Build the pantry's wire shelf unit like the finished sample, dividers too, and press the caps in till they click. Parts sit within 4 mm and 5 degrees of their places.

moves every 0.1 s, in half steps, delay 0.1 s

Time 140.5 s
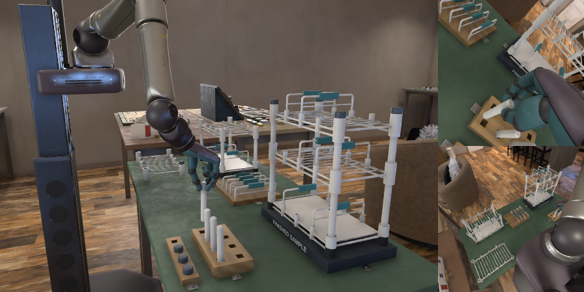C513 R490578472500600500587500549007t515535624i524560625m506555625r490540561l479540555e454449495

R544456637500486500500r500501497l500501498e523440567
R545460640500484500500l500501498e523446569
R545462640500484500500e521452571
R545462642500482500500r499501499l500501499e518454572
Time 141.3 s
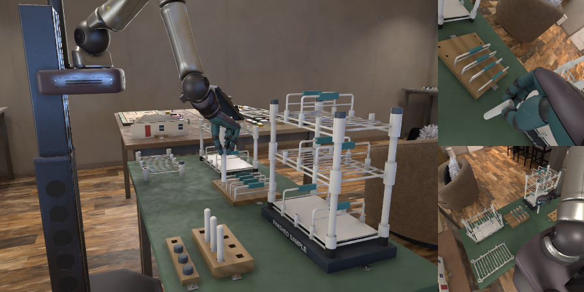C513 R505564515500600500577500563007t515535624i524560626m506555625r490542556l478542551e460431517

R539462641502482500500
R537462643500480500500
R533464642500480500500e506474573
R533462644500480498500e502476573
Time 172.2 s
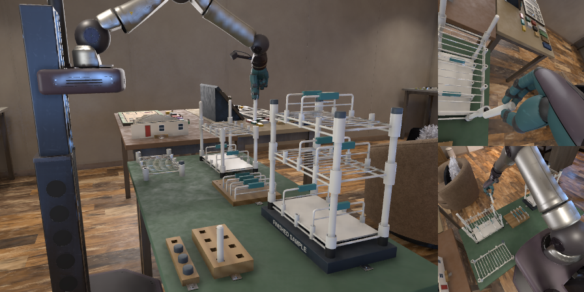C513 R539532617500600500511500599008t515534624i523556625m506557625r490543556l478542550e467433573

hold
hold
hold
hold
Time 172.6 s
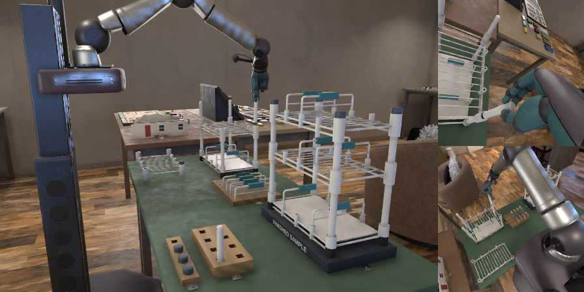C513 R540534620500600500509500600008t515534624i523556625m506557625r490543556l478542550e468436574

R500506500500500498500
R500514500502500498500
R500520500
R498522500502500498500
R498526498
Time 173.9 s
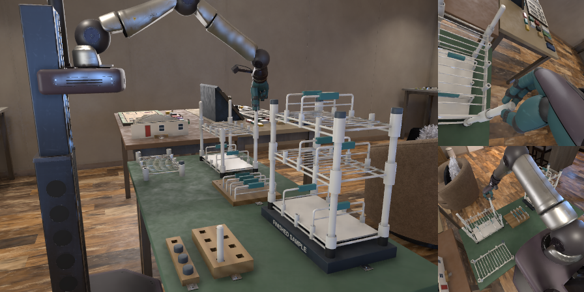C513 R540544620501600501509499600008t515534624i523556625m506557625r490543556l478542550e471442575

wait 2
Rt500507498i500497499m500495498
R498496498t500502500i500499500m500498500
R498494498t500499500i500501500m500501500
R498490498t500497500i500503500m500503500
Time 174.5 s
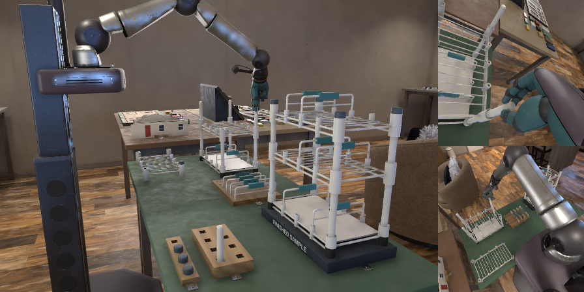C513 R540544620501600501509498600009t515533624i524556625m506558626r490543556l478542550e471442575

R498478500t500495500i500505500m500505500
R496464496t500492500i500510500m500510500r500498503l500498503
R492450479500504500500t500496500m500507500r500499503l500499503e485462486
R487446454500508500500r500498507l501498506e483448470
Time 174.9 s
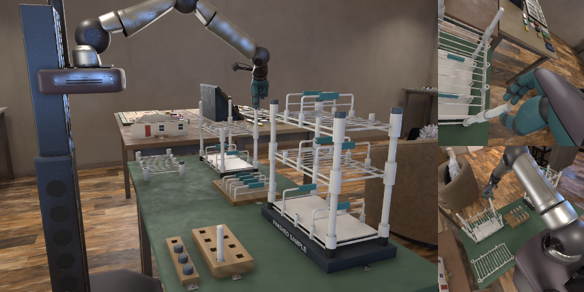C513 R540541620501600501509498600024t515526624i524564625m506566625r490542558l478541552e470441575

R479462417500514500500i500502501r500500504l501499503
R472486386500518500500m501500500r500500504
R468512366500522500500i500501500r500500502l500500502
R467526358500524500500r500500502
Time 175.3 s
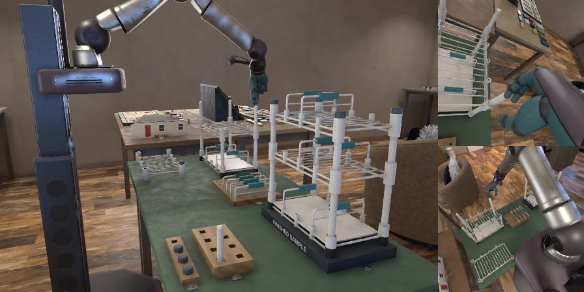C513 R537536608501600501516498599027t515526624i524567626m506568625r490541563l479539556e467432569

R465532357500526502500r500500502
R463534357500526502500r500499501l500500502e494480423
R463536357498528500500r500499501e494486421
R463534357498528500500e495490419
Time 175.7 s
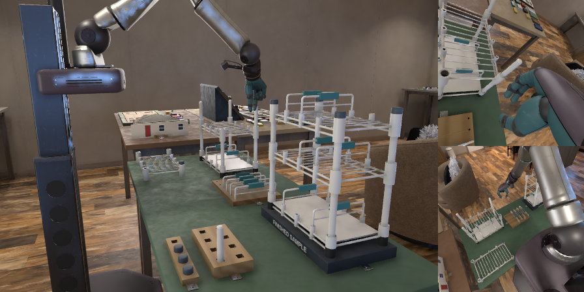C513 R532541585501600501530499595027t515526624i524568625m507568625r490541565l478539559e466427557

R463534357500530500500e492494421
R465534357500530500500l501500500e494500421
R465536357500532500500e492504423
R465536357498532500500e492508423
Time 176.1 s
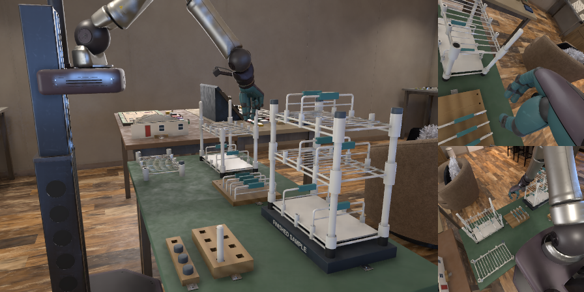C513 R527547563501600501545499589027t515526624i524568625m507568625r490540566l479539559e465425544

R465536357500532502500e490512423
R465534357500532502500
R465534357500534502500
R467534358500534500500
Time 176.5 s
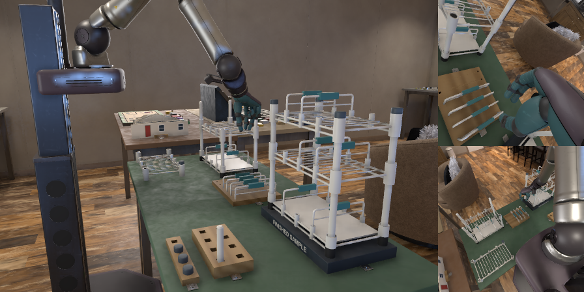C513 R522552540501600501560499580027t515526624i524568625m507568625r490540566l479539559e463426532

R467534358498534500500
R467536358498534500500e484528424
R467536358498534500500
R469534358500534500500
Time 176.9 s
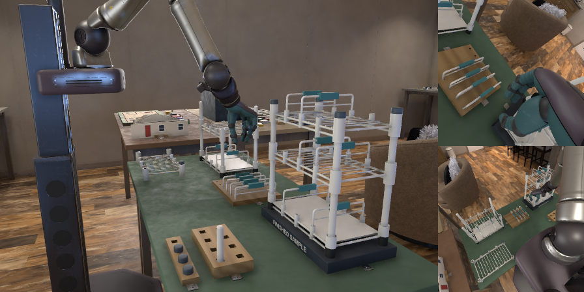C513 R517558518501600500574500567027t515526624i524568625m507568625r490540566l479539559e461430521

R469534358500532500500
R469534358500532500500
R469534358500532500500e481544434
R469534358500532500500
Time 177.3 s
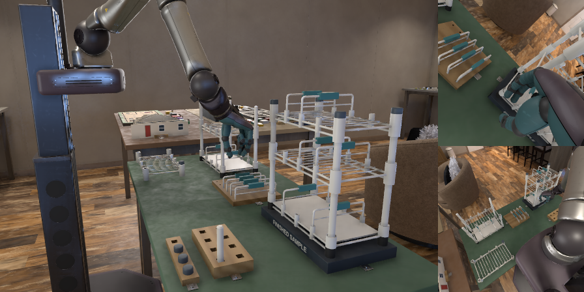C513 R512564495500600500585500553027t515526624i524568625m507568625r490540566l479539559e459436510

R471534358498532500500
R471534358498530500500
R471534358498530500500
R471534358500528500500e476566443
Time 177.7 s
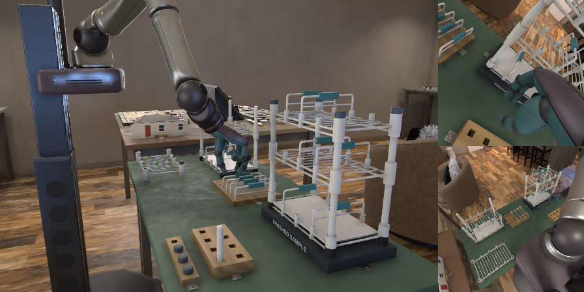C513 R508570472500600500593500537027t515526624i524568625m507568625r490540566l479539559e456444500

R471534358500528500500
R471534358500526500500
R471536358498524500500
R472542364498524500500
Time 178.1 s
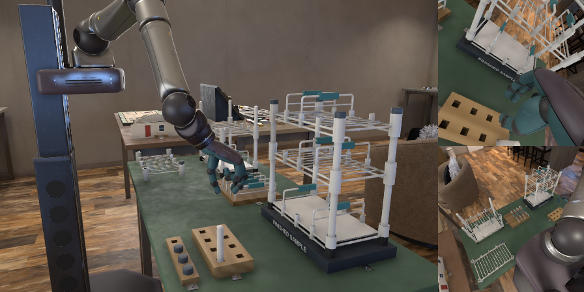C513 R504575449500600501597500523027t515526624i524568625m507568625r490540566l479539559e453455491

R478554389498520500500
R483564418500516500500
R489564453500510498500
R494556477
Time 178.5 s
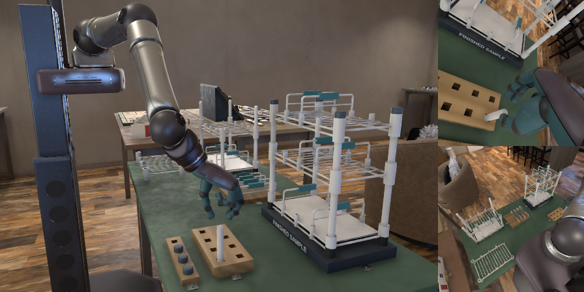C513 R501584432499600501599501513027t515526624i524568625m507568625r490540566l479539559e448471485

R497536494
hold
R498504502498500500500
R498500502
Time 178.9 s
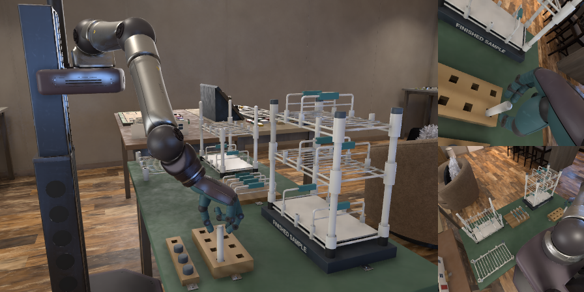C513 R500590430500600501599500511027t515526624i524568625m507568625r490540566l479539559e446480483

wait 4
R500498504
R499498506
hold
hold
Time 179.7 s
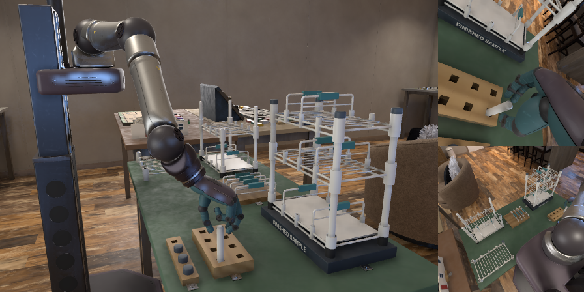C513 R500590430500600500599500511027t515526624i524568625m507568625r490540566l479539559e447480484

hold
R498500502t500503500i500497500m500496500
R498502502t500504500i500496500m500495500
R498504502t500504500i500496500m500494500
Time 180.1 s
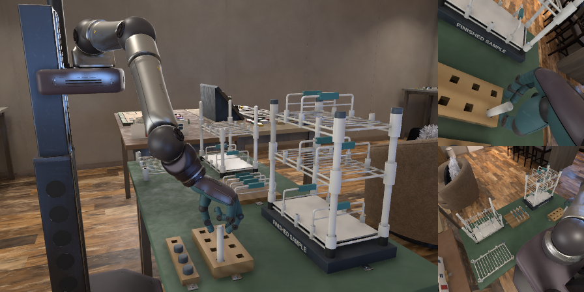C513 R501590431500600500599500511024t515528624i524566625m507565626r490540566l479539559e447480484

R498504502t500504500i500496500m500494500
R498504502i500496500m500494500
R498504502t499503500i500496500m500494500
R498504502t499504500i500496500m500494499
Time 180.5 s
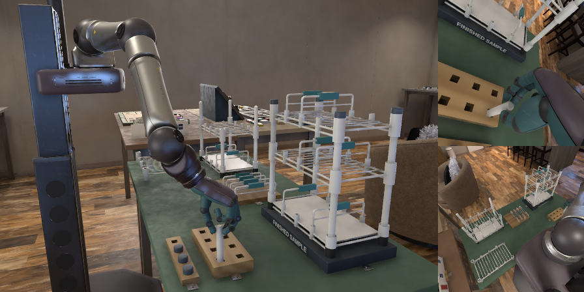C513 R501591431500600500599500511013t516532624i524561625m507558626r490540566l479539559e447480484

Rt500499500i500496500m500499499
Rt500499500i500495500
R498498502t501505498i499499499m499498499
R498484502t501511497i499499499m499495499r500500498l500500498
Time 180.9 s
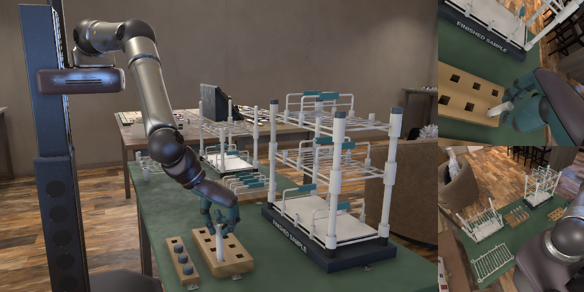C513 R500592431500600500599500511011t515531625i524557626m507556625r490540566l479539559e447481484

R498464504t501509498m500496499r500500497e502464498
R499438512500498500500i499496499r500500497l500500497
R499418526500494500500m500497499r500500497
R499416562500488500500t500507498i499494498r500500497l501501498
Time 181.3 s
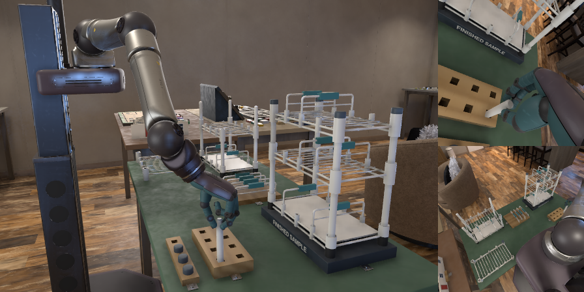C513 R500586431500600500599500512008t516534624i524560626m506554625r490540563l479539557e447476484

R499422599500480500500r500500497l501501498e517380530
R500438629500476500500t500509498i499494498m500496499r500500497l500501498
R501446643500472500500t500510497i499494498m500496498l500500498
R500454647500470500500t501511497r500501498l500500498
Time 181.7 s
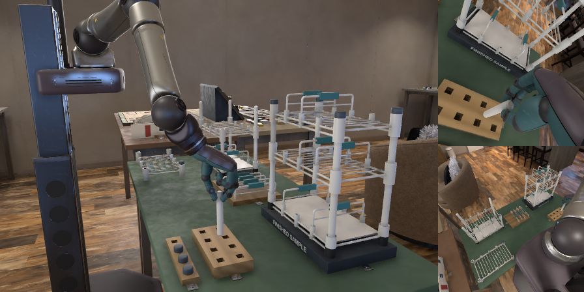C513 R501575446500600499598500521007t515534624i524559625m506553625r490540559l479540554e450458488

R500454649502468500500r500501498l500501498
R500456649502468500500i499493498e511422549
R498456649502466500500e507426551
R500456649500466500500t500510497r499501499l500501499e506430553
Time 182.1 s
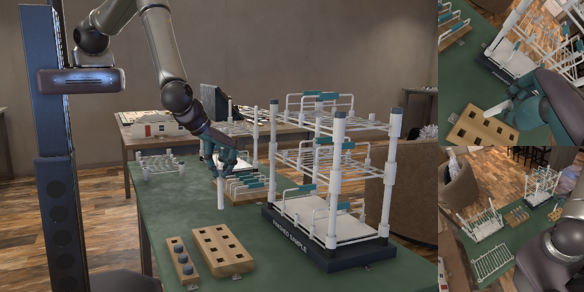C513 R501568469500600500593500538007t515535624i524559626m506553625r491541557l478541552e452444496

R500456649500464500500e508436557
R500456649500464502500e508438559
R498456649502462502500r500502499
R498456649502462500500
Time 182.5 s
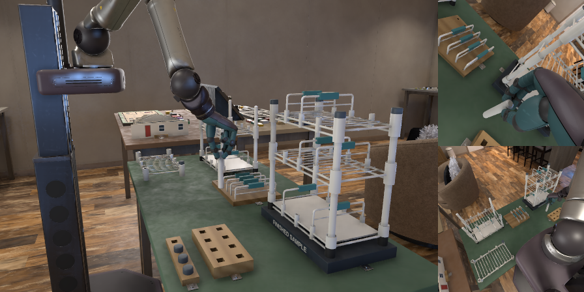C513 R502561493500600499584500555007t515535624i524559626m506553625r490542556l478542551e453433504

R498456649502462500500
R500456649500460500500
R500456649500460500500
R498456649500460500500e500458570
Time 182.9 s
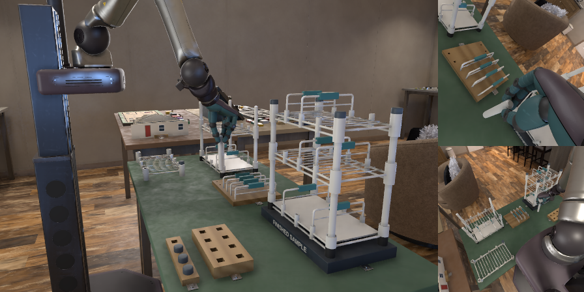C513 R502554516500600500570500571007t515535624i524559626m506553625r490543556l478542551e454424515

R498456649502462500500e499460568
R498456649502462500500e496462570
R498456647500464500500e498466574
R500456649500464500500e496468576
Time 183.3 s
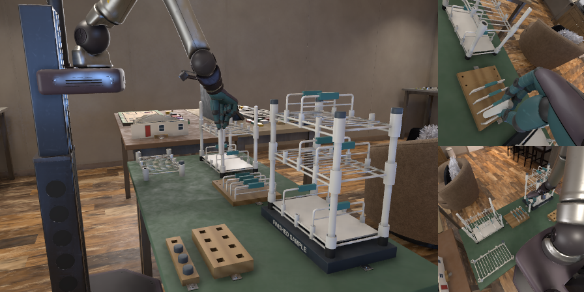C513 R502548539500600500553500584007t515535624i524559626m506553625r490543556l478542551e454418526

R498456649500464500500e494472576
R500456649502464500500
R498456647502466500500
R498456647502466500500
